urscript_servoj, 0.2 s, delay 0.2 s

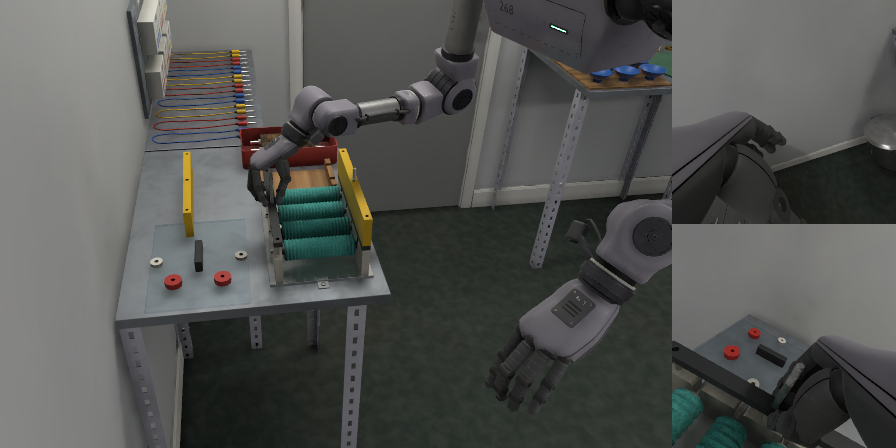R joints -12 11 107 9 -53 24, 433 -310 108, 10 22 -97, 96 -27 4, 12, tips 15 30 124, 21 57 126, 5 57 125, -12 56 121, -30 56 109. L joints -39 62 132 17 -50 51, 355 387 235, 0 0 -100, -100 0 0, 96, tips 15 12 123, 26 -105 124, 5 -106 125, -16 -106 122, -40 -102 103. Torso joints 668. Base. Camera 840 729 836, -39 -71 -58, -88 47 2
servoj([-0.2179, 0.1884, 1.8677, 0.1540, -0.9274, 0.4202]) # right
rq_move(223) # right
set_thumb([0.015, 0.030, 0.124]) # right
set_index([0.021, 0.057, 0.126]) # right
set_middle([0.005, 0.057, 0.125]) # right
set_ring([-0.012, 0.056, 0.121]) # right
set_little([-0.030, 0.056, 0.109]) # right
servoj([-0.6727, 1.0878, 2.3124, 0.2914, -0.8813, 0.8858]) # left
rq_move(0) # left
set_thumb([0.015, 0.012, 0.123]) # left
set_index([0.026, -0.105, 0.124]) # left
set_middle([0.005, -0.106, 0.125]) # left
set_ring([-0.016, -0.106, 0.122]) # left
set_little([-0.040, -0.102, 0.103]) # left
set_torso([0.668])
set_base([0.000, 0.000, 0.0000])

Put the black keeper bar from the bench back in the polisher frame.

servoj([-0.2157, 0.1775, 1.8368, 0.1440, -0.9027, 0.4157]) # right
rq_move(255) # right
set_thumb([0.019, 0.065, 0.109]) # right
set_index([0.019, 0.032, 0.114]) # right
set_middle([0.005, 0.051, 0.123]) # right
set_ring([-0.012, 0.053, 0.120]) # right
set_little([-0.034, 0.055, 0.109]) # right
set_base([0.000, 0.000, -0.0001])
